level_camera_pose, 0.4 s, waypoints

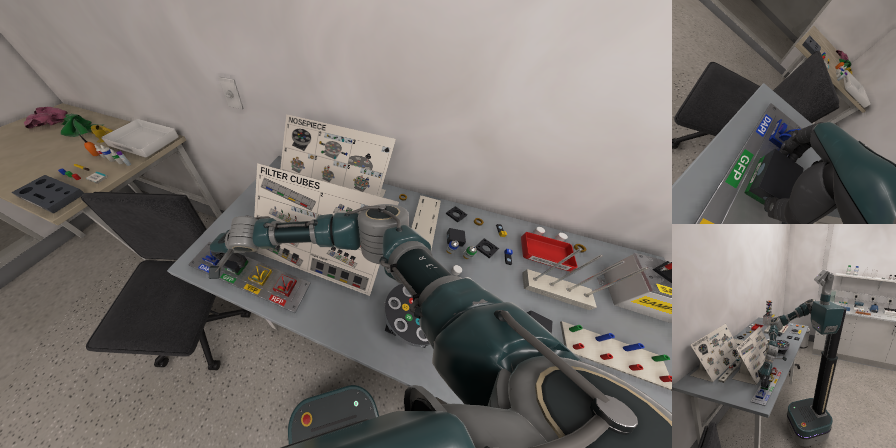R -322 628 360, -3 100 6, -92 -5 39, 46, tips 14 16 124, 23 77 125, 6 77 125, -10 43 56, -22 42 51. Base. Head -14 51. Camera 678, 0 78 63, 100 0 0
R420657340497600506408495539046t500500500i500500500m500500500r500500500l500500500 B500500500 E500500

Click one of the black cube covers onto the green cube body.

R420658340500600500408500539031t503537488i498480496m499481494
